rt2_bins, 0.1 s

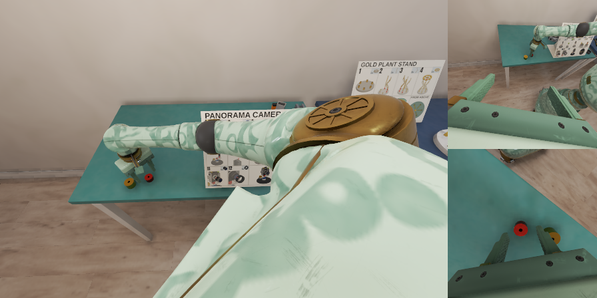R 549 -174 45, 0 -1 -100, 8 100 -1, 57. L 490 311 424, 23 -72 -65, -96 -29 -2, 110. Base. Head -54 50. Camera 90 -62 634, 37 -52 -77, -81 -58 0

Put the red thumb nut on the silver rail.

0 128 127 124 128 128 128 123 128 128 128 128 128 128 0 128 128 128 128 128
